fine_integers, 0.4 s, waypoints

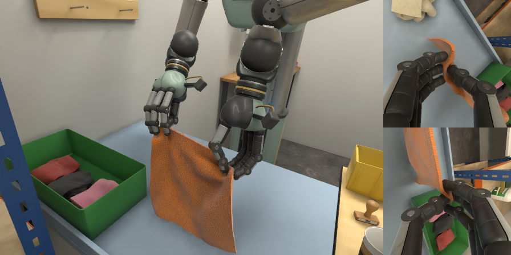R 535 -59 251, 63 17 -76, 78 -7 63, 0, tips 0 -4 142, 23 0 144, 0 12 148, -23 -1 144. L 542 131 226, 34 0 -94, 66 -71 24, 4, tips 0 9 143, 23 -8 145, 0 -12 146, -23 -8 145. Base. Camera 922 271 506, -76 -47 -44, -55 83 5
53499,-5850,25128,18863,18777,8590,0,0,-419,14245,2303,-29,14359,0,1151,14799,-2303,-89,14360,54192,13074,22621,27476,11321,4891,369,0,916,14310,2303,-783,14504,0,-1223,14628,-2303,-804,14508,0,0,0

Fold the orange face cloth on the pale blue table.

51544,-5875,21684,18793,18631,8894,0,0,534,13744,2303,-28,14322,0,-219,14258,-2303,-158,14332,52462,13087,19016,27433,11324,4838,0,0,-190,13782,2303,-360,14347,0,-414,14349,-2303,-405,14327,-36,3,0
